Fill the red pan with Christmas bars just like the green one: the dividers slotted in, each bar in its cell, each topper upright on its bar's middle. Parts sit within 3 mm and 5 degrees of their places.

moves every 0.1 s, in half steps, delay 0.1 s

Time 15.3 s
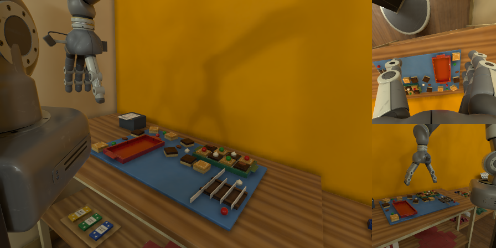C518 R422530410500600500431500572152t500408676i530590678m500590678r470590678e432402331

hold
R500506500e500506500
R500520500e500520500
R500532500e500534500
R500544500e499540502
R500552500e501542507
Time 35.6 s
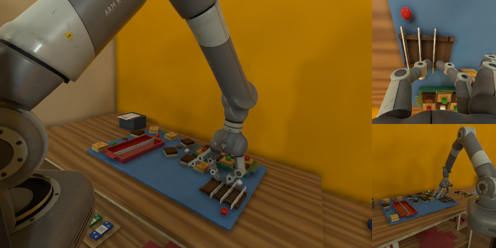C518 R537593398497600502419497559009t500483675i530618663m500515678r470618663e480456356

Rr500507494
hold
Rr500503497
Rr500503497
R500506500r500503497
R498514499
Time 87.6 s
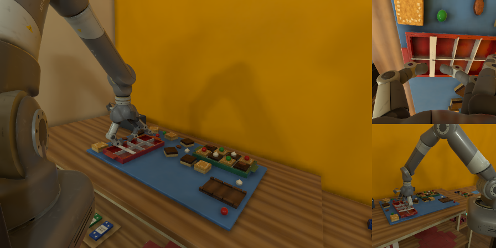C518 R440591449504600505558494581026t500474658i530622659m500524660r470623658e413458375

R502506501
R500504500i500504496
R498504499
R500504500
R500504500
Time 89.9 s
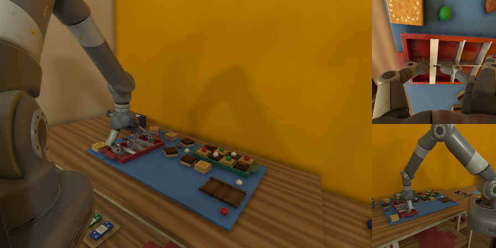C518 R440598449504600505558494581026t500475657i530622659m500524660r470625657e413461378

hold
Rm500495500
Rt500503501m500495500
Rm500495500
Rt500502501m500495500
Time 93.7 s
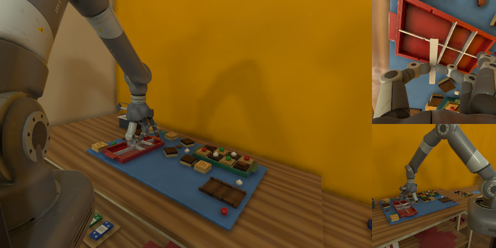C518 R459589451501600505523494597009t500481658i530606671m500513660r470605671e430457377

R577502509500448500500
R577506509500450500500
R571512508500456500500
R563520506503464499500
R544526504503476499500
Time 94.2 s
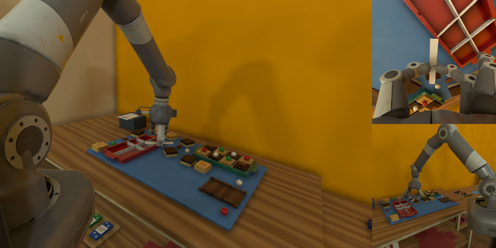C518 R480591454499600505477495597009t500481658i530606671m500513660r470605671e447461380

R521528503500486500500
R508518502500492500500
R502508501
hold
hold
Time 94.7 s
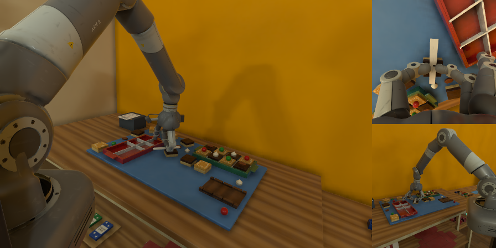C518 R485596454498600506467494594009t500481658i530606671m500513660r470605671e451464382

hold
hold
hold
R502504501
R505508503
R503508502
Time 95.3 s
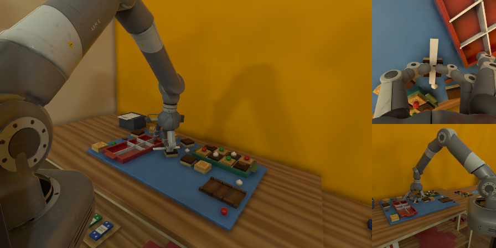C518 R485596454498600506467494594009t500481658i530606671m500513660r470605671e451465383

R500508500
hold
R500504500
hold
hold
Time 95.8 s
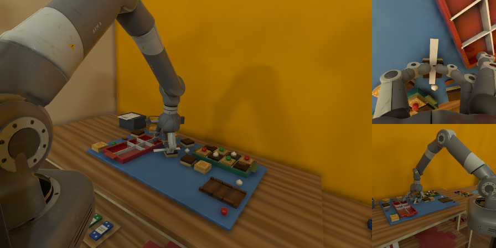C518 R485598454498600506467494594009t500481658i530606671m500513660r470605671e451465383

Rt500502499m500497498
Rt500501500m500499500
Rt500499500m500501500
Rt500497500m500502500
Rt500496500m500504500
Rt500494501m500505500
Rt500490502i500509494m500509500r500509494
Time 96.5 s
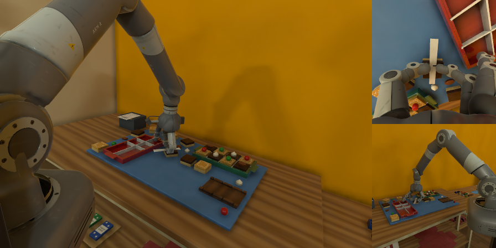C518 R485598454498600506467494594013t500479657i530606671m500515660r470605671e451465383

Rt500490502i500514491r500514490
Rt500491502i500515489r500515489
Ri500510492r500511492
Ri500506495r500507495
Rt500497501
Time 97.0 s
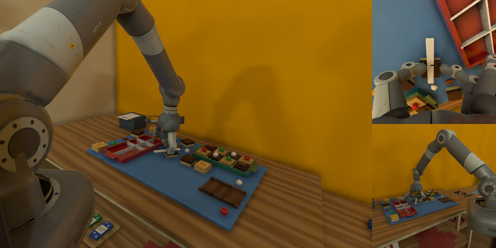C518 R485597455498600506467494594030t500470658i530622659m500523660r470622659e451465383

Rt500498501i500502498r500501499
Rt500499501
Rr500502498
R500498500t500500501
R500484500t500501501r500503497
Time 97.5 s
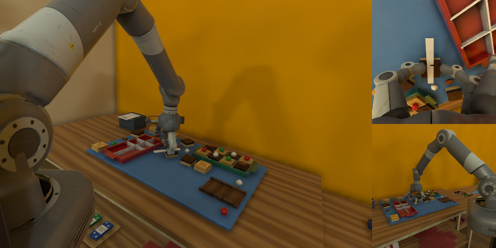C518 R485597454498600506467494594031t500470658i530624657m500523660r470622659e451465383

R501470498
R503460490t500504500
R503462486t500504499
R503478490
R500494496
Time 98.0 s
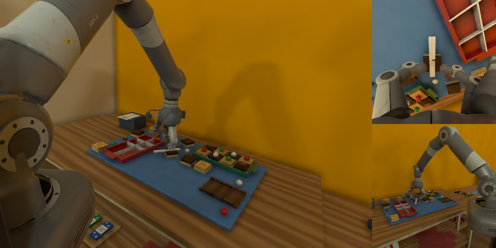C518 R486589453498600506467494594028t500473658i530625657m500523660r470622659e450460378

hold
hold
hold
Rt500493508m500508507
Rt500476518m500528518
Rt500452520m500552518
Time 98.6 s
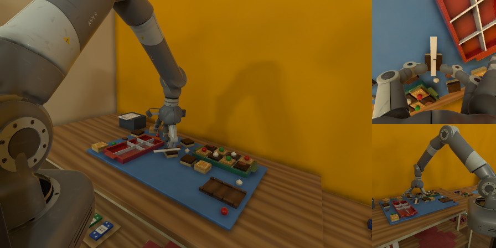C518 R485589452498600506467494594035t500470662i530625657m500528665r470622659e450460378

Rt500446511m500556509
hold
Rt500479498m500519497
Rt500487497
hold
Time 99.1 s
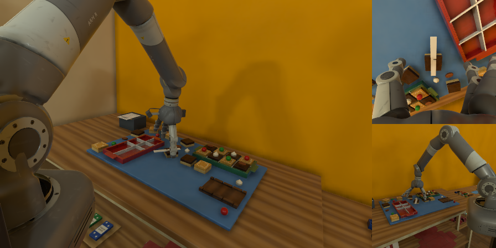C518 R485589452498600506467494594152t500413678i530625657m500589678r470622659e450460378

Rt500501499m500496500r500502498
Rt500511499m500488500
R500498500m500488500
R500496500502500501500t500510499m500489499r500503497
R499496497504498500500t500508500m500489500
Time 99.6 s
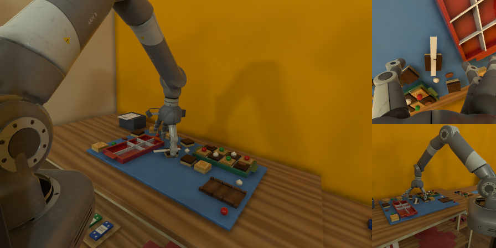C518 R485589452498600506467494594136t500419676i530625657m500578678r470621660e450460378

R499498497504498500500t500507500m500489500
R499498497503500502500t500506500m500488500
R499498497503500502500t500507500m500488500
R497498496505500503500t500507500m500488500
R497498496505500503500t500508500m500488500
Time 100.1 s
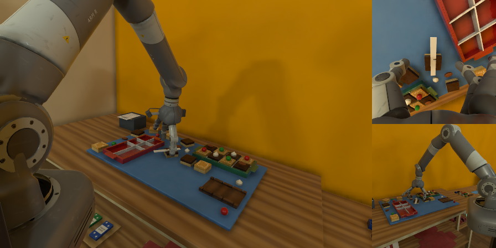C518 R485588452497599510466490594109t500429676i530625657m500561678r470621660e452458376

R497498496506500501500t500508500m500488500
R497500496506500501500t500509500m500488500
R498500495506500501500t500509500m500488500
R498500495505500503500t500510500m500488500
R497498496507498504500t500510500m500488500
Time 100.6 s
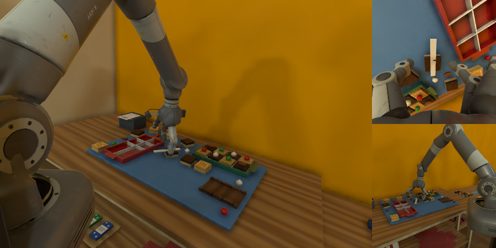C518 R484588451495599516467484593080t500440676i530625657m500543678r470621660e453456373

R497498496508498502500t500509500m500488500
R498500492508500502500t500510500m500488500
R496500495509500505500t500511500m500488500
R498500495509498505500t500512500m500495500e510494487
R498500495510498503500t500512500m500495500
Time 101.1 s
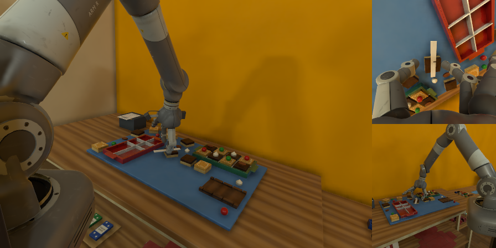C518 R484588450491597523466475591048t500454677i530625657m500525678r470621660e456453369

R496502495510500503500t500513499
R496500495509500505500t500513499
R497500494509500505500t500513500
R498500495508498502500t500502499i500499501m500495498r500503497
R497502494508498502500t500502500i500500501m500499500r500504496
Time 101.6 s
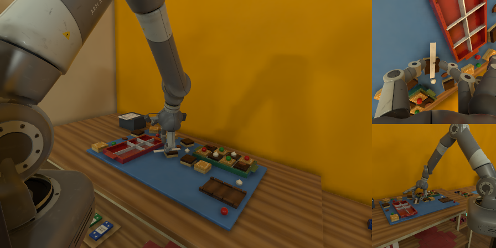C518 R482588448488594531466466588027t500472676i530625657m500522678r470621661e461452364

R497502496507500504500t500502499m500498499r500504496
R498502495507500504500t500505499i500495504m500496499r500502499
R497502496508500502500t500501500i500499500m500501500r500505496
R497502496508500502500t500502500i500501499m500498500r500503497
R497504496507498504500t500502501i500506495m500504501r500503497
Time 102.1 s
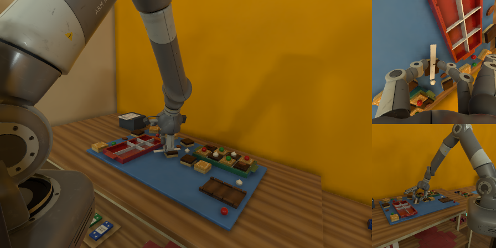C518 R482588447486591538467459585022t500474675i530618662m500519677r470623659e466451360

R499504497505498503500t500501500i500505495m500499500r500500499
R499504497505500503500t500502501i500505496m500503501r500501499
R497504496505500503500t500501500
R499504497503500502500
R500502500503500502500
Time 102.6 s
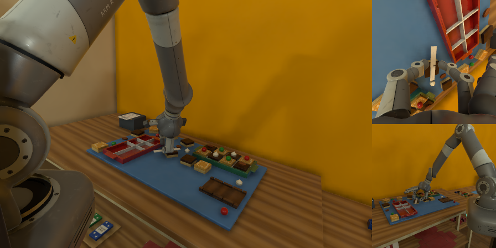C518 R481590446483589543467454583022t500476676i530625657m500521678r470624657e471452358

R498502499503500502500
R501504498503498502500
R500504500503498502500
R500502500503500502500
R498502499
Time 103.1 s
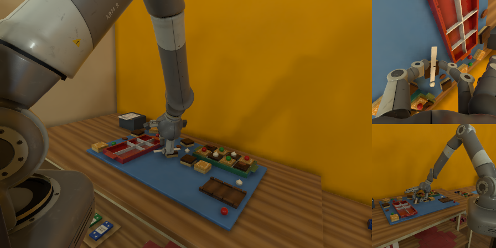C518 R481590446481587545467451581022t500476676i530625656m500521678r470624657e475453356

hold
R500502500
R500502500
R500502500
hold
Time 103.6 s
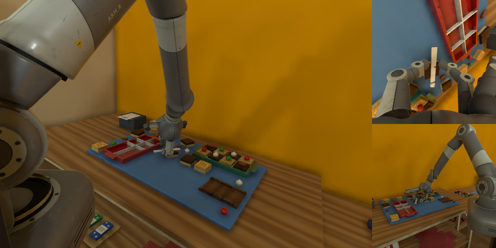C518 R481591446481587546468451581022t500476676i530625656m500521678r470624657e476453356

hold
hold
hold
R500508504
R498514508
R497516510
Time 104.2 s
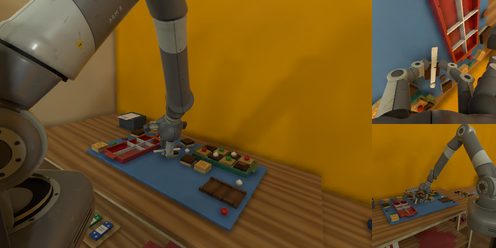C518 R481593447481587546468451581022t500476676i530625656m500521678r470624657e476455357

R495516509
R496512507
R499508506503500499500
R499506502
R500504500500500500500
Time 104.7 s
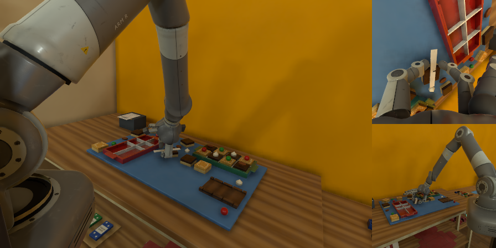C518 R480596449481587547468450580022t500476676i530625656m500521678r470624657e479457359

hold
hold
hold
Rt500504500m500495500
Rt500505500
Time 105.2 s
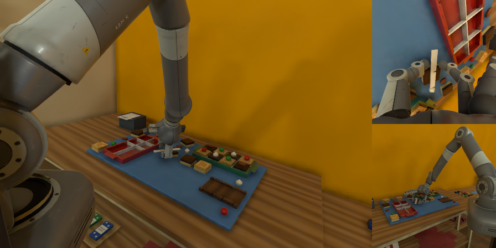C518 R480596449481587546467450580021t500477676i530625656m500521678r470624657e479457359

hold
Rt500503499i500498502m500496498r500498501
Rt500503499i500494505m500495498r500494505
Ri500493506r500494505
hold
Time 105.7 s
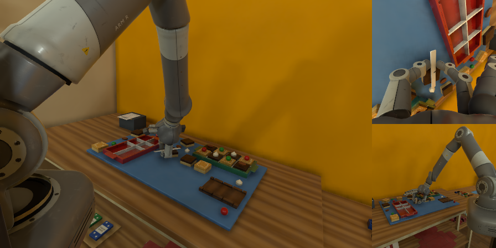C518 R480596449481587546467450580009t500482675i530620661m500514677r470620661e479457359

Ri500494505r500494504
Ri500495504m500499500r500494505
R500498500r500495504
R500496500t500501500i500499501r500496503
R500494500t500499501i500510492m500502501r500511492
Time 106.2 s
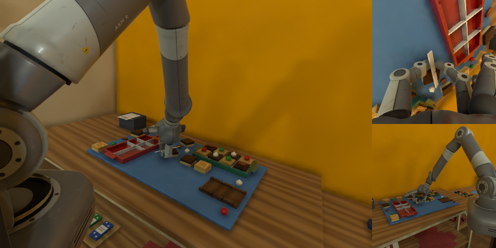C518 R480596449481587546467450580007t500482675i530615665m500512677r470613666e478457359

Rt500501500i500506495m500499500r500508494
Ri500503497r500502499
Rt500501500i500504496m500500501r500503497
Rt500502500i500503497m500498500r500503497
R500498500t500502501i500508493m500501501r500507494
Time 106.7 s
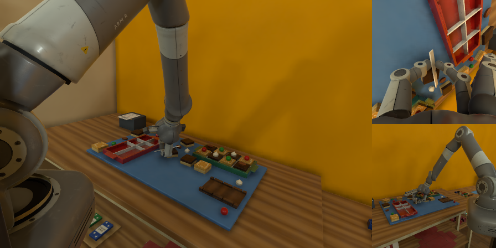C518 R480595449481587546467450580006t500483675i530618663m500512677r470619662e478457359

R500496500t500501500i500506495m500498499r500505496
R500496500i500507494m500501501r500505495
R500496500t500502499i500503497m500497499r500501499
R500498500i500498501m500497499r500497503
Rt500500501i500501499m500501501r500501499
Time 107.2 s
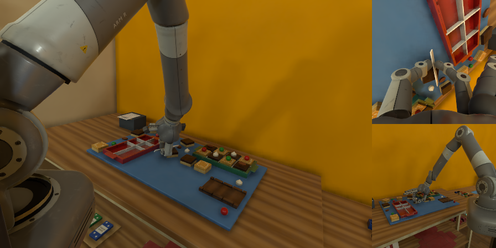C518 R480594449481587546467450580003t500485675i530622659m500511677r470623658e478456359

Rt500500501
Rm500503501
Rm500501500
Rr500501499
R500498500t500505500m500495500
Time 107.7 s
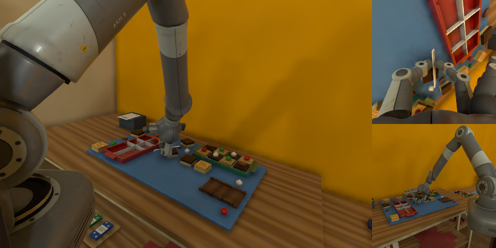C518 R480594449481587546467450580005t500485676i530625657m500513678r470624657e478456359

R500496500
R500496500t500506500m500495500
Rt500502499i500499501m500496498r500499501
R500498500t500502498i500495504m500495497r500494505
Ri500494505r500493506
